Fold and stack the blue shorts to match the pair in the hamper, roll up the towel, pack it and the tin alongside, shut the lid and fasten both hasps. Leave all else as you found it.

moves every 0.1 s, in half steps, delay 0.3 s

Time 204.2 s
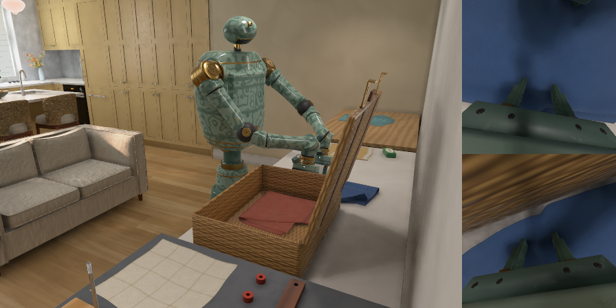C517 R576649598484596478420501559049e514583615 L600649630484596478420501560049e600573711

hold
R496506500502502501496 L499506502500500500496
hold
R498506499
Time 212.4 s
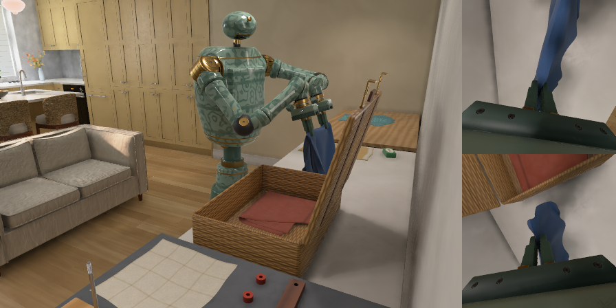C517 R584584605527594480425534556008e510571596 L608584638528594480425534556007e617537717

R499454502e497456505 L497454501e496450503
R499454502e498454504 L499454502e496450503
R499454502e498454504 L500454500e496450503
R498454499e497456505 L500456500e496450503
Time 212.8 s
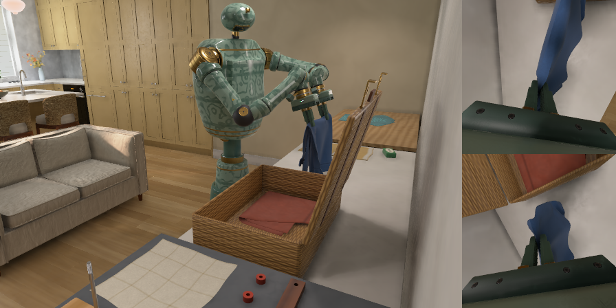C517 R584574605527594479425535556008e510561596 L608574638527594480425534556007e616525717

R500454500e497456505 L498454499e497450501
R499456502e497458505 L499456502e496452503
R499458502e497458505 L499458502e498454504
R497458501e498458504 L499458502e499454502
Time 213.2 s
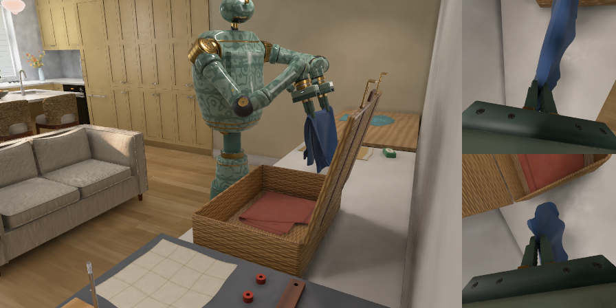C517 R584564605527594479425535556008e510551597 L608564637527594480425534556007e616515717

R498456499e498458504 L500456500e497452501
R498456499e498456504 L500454500e499452502
R499456502e498456504 L500456500e499452502
R499462502e497460505 L499462502e497454501
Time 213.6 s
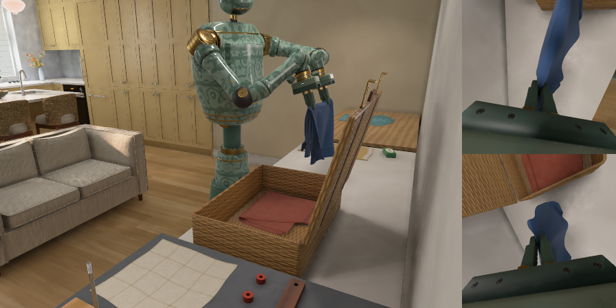C517 R584555606527594479425535556008e509542598 L608556638527594480425534556007e615505718

R499474502e496470509 L499472502e497464501
R498486499e496484507 L497484501e500478500
Le500492500
hold
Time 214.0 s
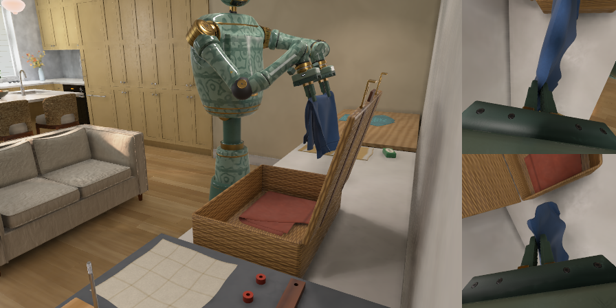C517 R584547605528594479425535556008e509533599 L608547638528594480425534556007e615495718

hold
hold
R499496502
L500498500
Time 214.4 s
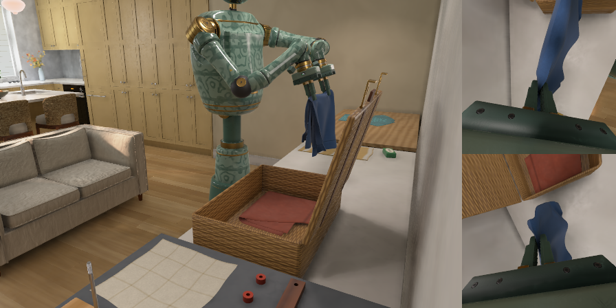C517 R584546605527594479425534556008e508531600 L608546638527594480425534556007e615492718

hold
hold
hold
hold
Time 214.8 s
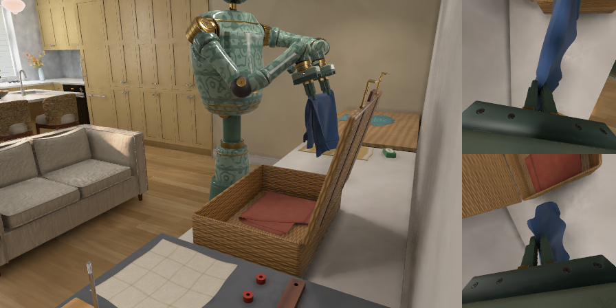C517 R584546605528594479425535556008e508531600 L608546637528594480425534556007e615492718

hold
hold
hold
hold
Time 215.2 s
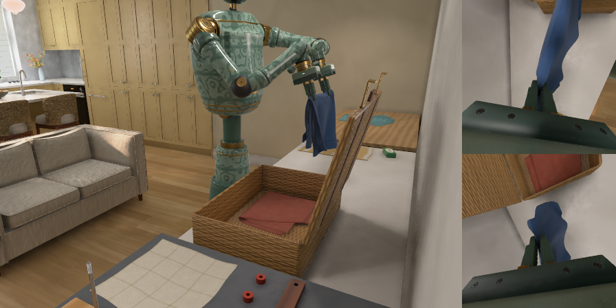C517 R584546605528594479425535556008e508531600 L608546637527594480425534556007e615492718

hold
hold
hold
hold
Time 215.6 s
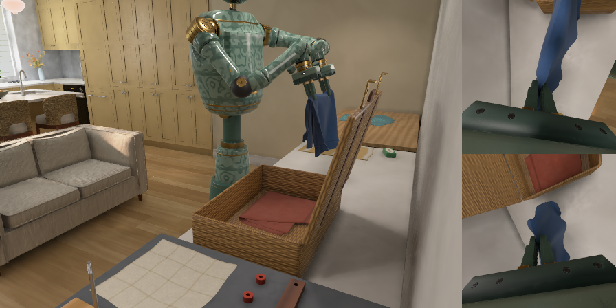C517 R584546605528594479425535556008e508531600 L608546637527594480425534556007e615492718

hold
hold
hold
hold
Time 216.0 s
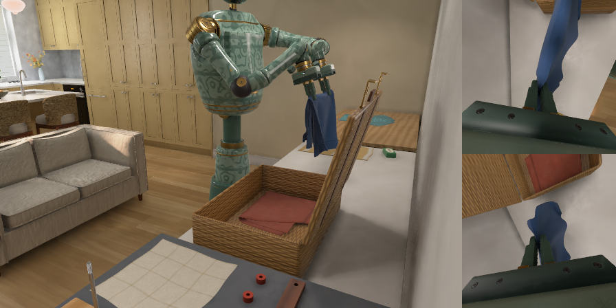C517 R584546605528594479425535556008e508531600 L608546637527594480425534556007e615492718

hold
hold
hold
hold
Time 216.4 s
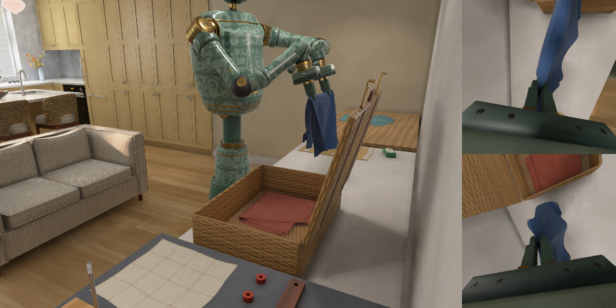C517 R584546605528594479425535556008e508531600 L608546637527594480425534556007e615492718

B500498500
B501493501
B502486503
B503478505
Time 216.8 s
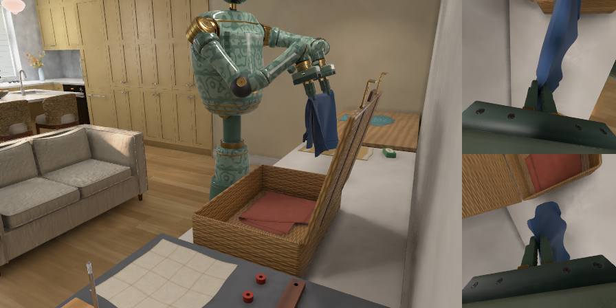C517 R584546605528594479425535556008e508531600 L608546637527594480425534556007e615492718

B505471506
B506463507
B506457508
B507450509
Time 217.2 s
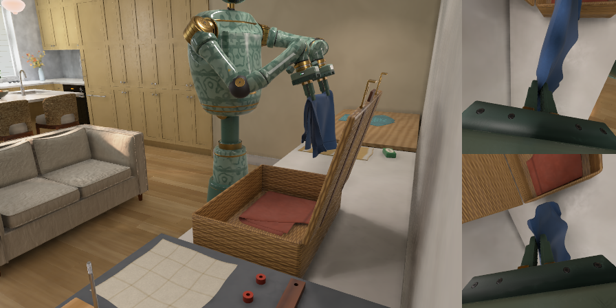C517 R582546601528594479424535555008e506531596 L605546633528594480424534555007e612492714

B509445510
B509441511
B510438512
B510438512
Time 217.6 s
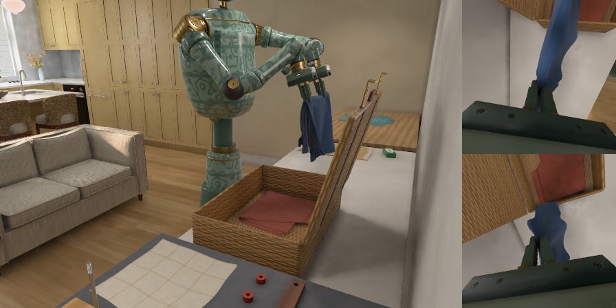C517 R574546586528594480423535553008e499531580 L597546619528594481423534553007e602492701

B510436513
B510436513
B510437512
B509440511
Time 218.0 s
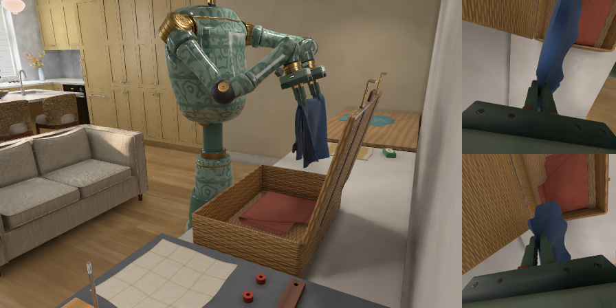C517 R565546565529594481421535551008e491531558 L587546599529594482421534551007e589492682

B508444510
B508449510
R501498506500500500500 B507453509
R501498503 B506459508
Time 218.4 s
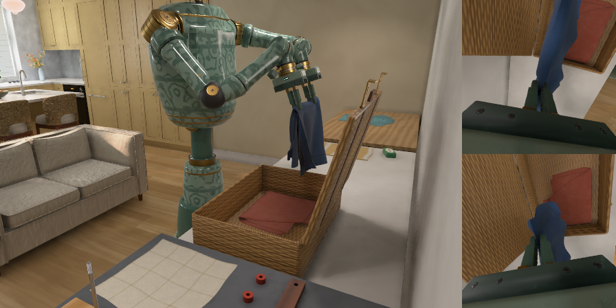C517 R556546544530594482419535548008e482531534 L577546578529594483419534548007e576492662

B505467506
B504474505
B503482503
B502490502
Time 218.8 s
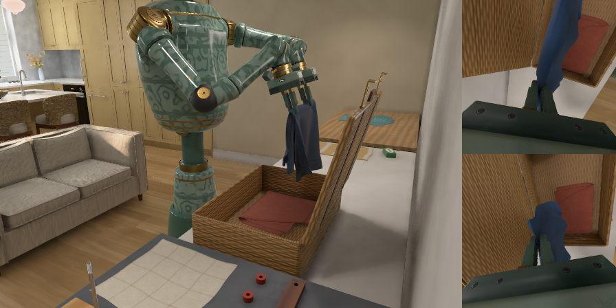C517 R551546529530594483418534546008e476531516 L570546564530594484418534546007e567492646

hold
hold
hold
hold
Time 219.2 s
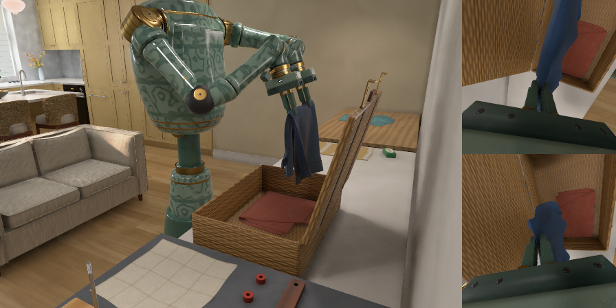C517 R549546524530594483418534545008e474531509 L568546559530594484418534545007e564492640

hold
hold
hold
hold
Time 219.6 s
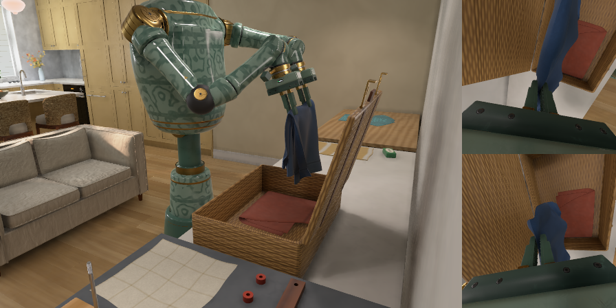C517 R549546524530594483418534545008e474531509 L568546559530594484418534545007e564492639

hold
hold
hold
hold
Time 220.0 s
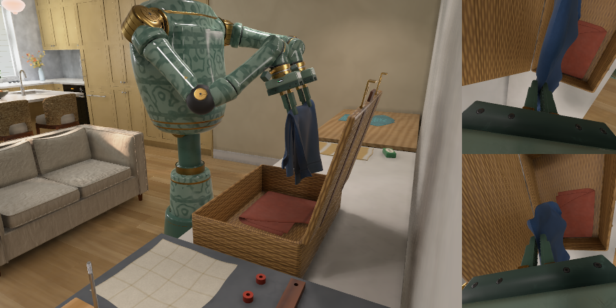C517 R549546524530594483418534545008e474531509 L568546559530594484418534545007e564492640

hold
hold
hold
hold
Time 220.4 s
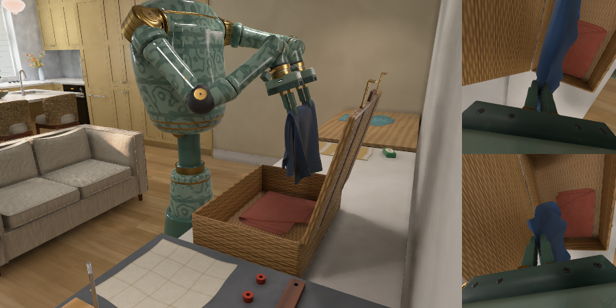C517 R549546524530594483418534545008e474531509 L568546559530594484418534545007e564492640

hold
hold
hold
hold
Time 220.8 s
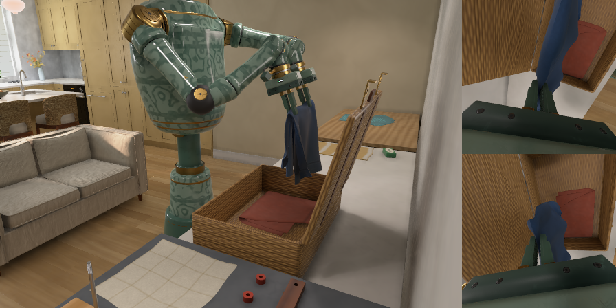C517 R549546524530594483418534545008e474531509 L568546559530594484418534545007e564492640

hold
R503506499 L503504499
R507512497 L507510497
R509516497 L511516495499500497500
R511518495499500497500 L512518496
R512518494 L512520496
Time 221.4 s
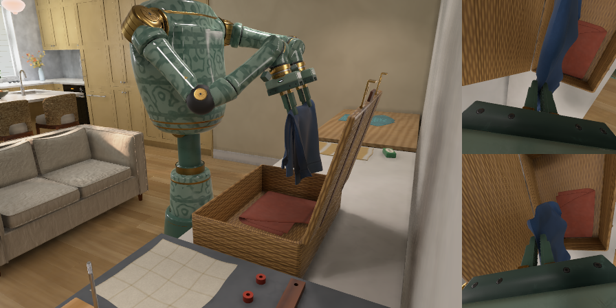C517 R549547524530594483418534545008e474531509 L568547559530594484418534545007e564492640

R513520495 L513520495497500498500
R513522495497500498500 L515522493
R513524495 L516524494499500497500
R513526495498498496500 L515526493499500497500
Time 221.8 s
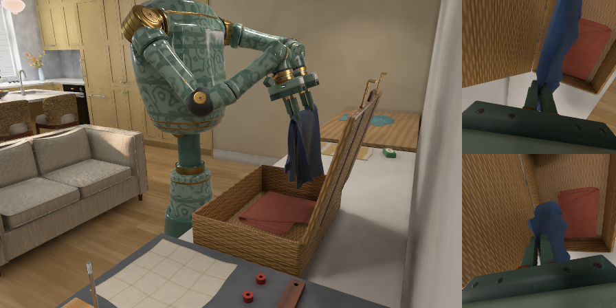C517 R552551523531594483418535545008e474534513 L571551558531594484418535545007e563495639

R515528493 L513528495498500496500
R515530493499500497500 L516528494
R516530494499500497500e500506514 L516530494
R517530493 L517532493499500497500
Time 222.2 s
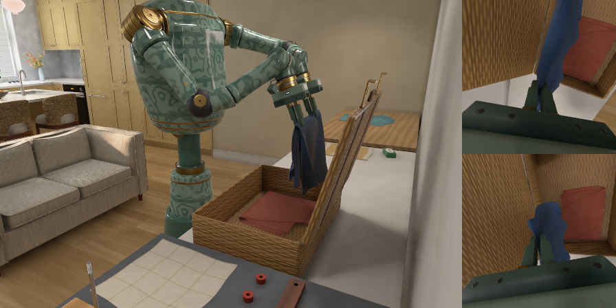C517 R555556522532593482418537545008e473536518 L574556557532593483418536545007e562498638

R517532490498500496500 L517532490
R517532490 L517532490498500496500
R515532489 L516532491
R516532491 L513532492
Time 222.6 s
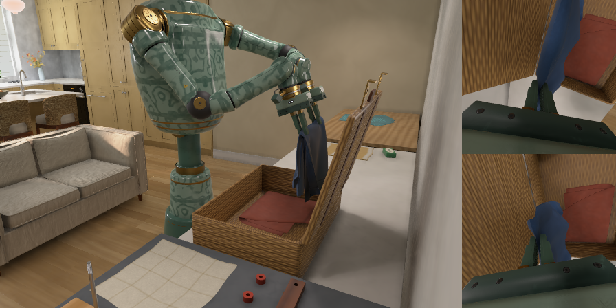C517 R559563520533593482419537544008e473537521 L578563555533593482419538545007e561502637

R513532492498500496500 L513532492498500499500
R509532494 L511530495498500496500
R504530498 L505530496
R500530500e493504503 L500530500
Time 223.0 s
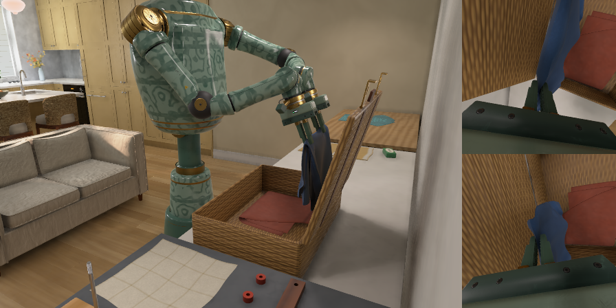C517 R563570518534592481419539544008e473538525 L582570553534592481419539544007e559506634

R497528501 L496528502
R492528502 L492528504
R488524506 L489526505
R484524509 L487524508
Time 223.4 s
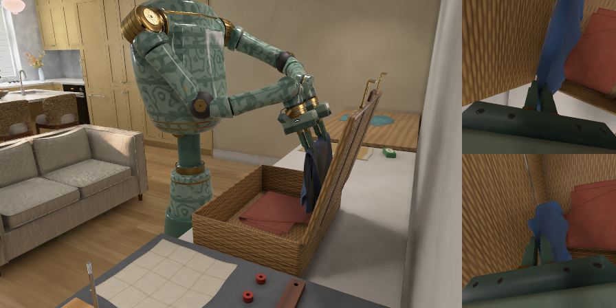C517 R564577517535592481420540544008e473538527 L583577552536591481420541544007e557509633

R484522509 L484522509
R484520509 L484520509
R484518509 L484518509
R484518509 L484518509
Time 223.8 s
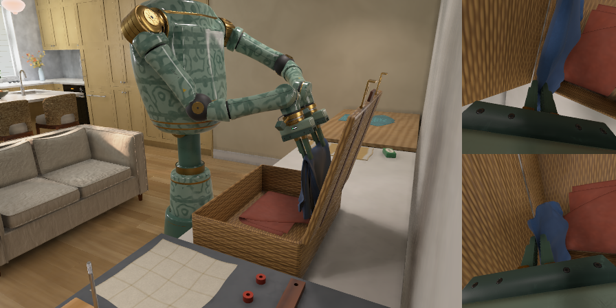C517 R562583518535592481420540544008e470540529 L582583553536591481420541544007e556512633

R484516509 L486514510
L491508506
hold
hold
